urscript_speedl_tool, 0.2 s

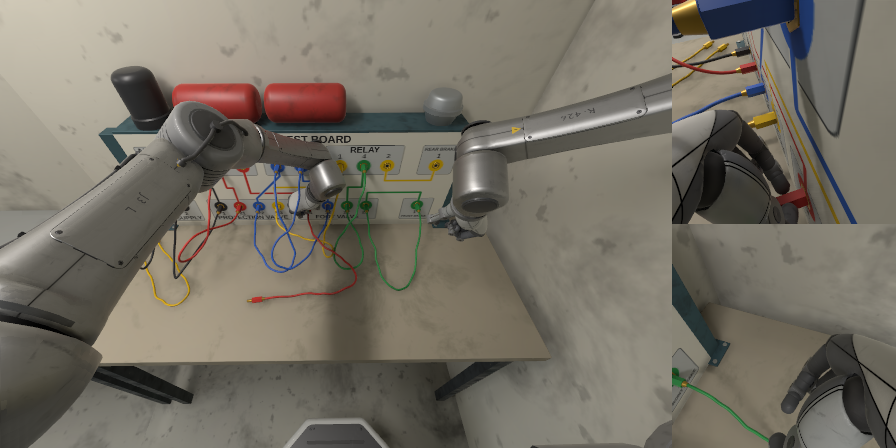R 252 460 422, -36 83 43, 92 39 1, 10, tips 17 32 122, 18 69 124, 7 47 80, -11 43 71. L -94 606 626, 17 89 42, 98 -20 3, 3, tips 17 -37 123, 19 -64 124, 7 -49 68, -11 -47 61. Base. Head -1 47. Camera 702, 0 74 68, 100 0 0

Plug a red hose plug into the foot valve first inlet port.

speedl(in_tool([0.000, 0.000, 0.000, 0.00, 0.00, 0.00]), a=5) # right
rq_move(231) # right
set_thumb([0.000, 0.000, 0.000]) # right
set_index([0.000, 0.000, 0.000]) # right
set_middle([0.000, 0.000, 0.000]) # right
set_ring([0.000, 0.000, 0.000]) # right
speedl(in_tool([0.000, 0.000, 0.000, 0.00, 0.00, 0.00]), a=5) # left
rq_move(228) # left
set_thumb([-0.005, 0.026, -0.006]) # left
set_index([-0.005, -0.028, 0.000]) # left
set_middle([0.000, 0.005, 0.025]) # left
set_ring([0.000, 0.010, 0.020]) # left
set_base([0.000, 0.000, 0.00])
set_head([0.00, 0.00])
